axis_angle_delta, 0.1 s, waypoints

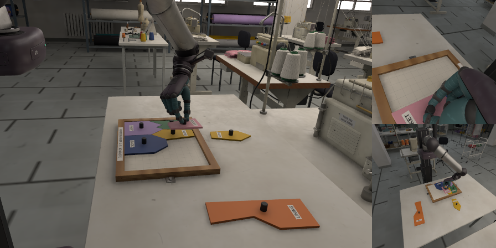R 536 -17 92, 21 -29 -93, -82 -58 0, 2, tips 15 35 124, 16 60 125, 6 44 69, -10 40 61, -20 38 55. Base. Camera 310 -785 427, 27 87 -40, 96 -27 4

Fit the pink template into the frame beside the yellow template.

position: -0.6 -0.5 -3.8; rotation: 0.01 0.03 -1.00 4.9; gripper: 0.0; thumb: 0.1 1.1 -0.4; index: 0.2 -1.1 -0.4; middle: 0.0 0.0 0.0; ring: 0.0 0.0 0.1; little: 0.1 0.0 0.0
base: 0.0 0.0 0.0
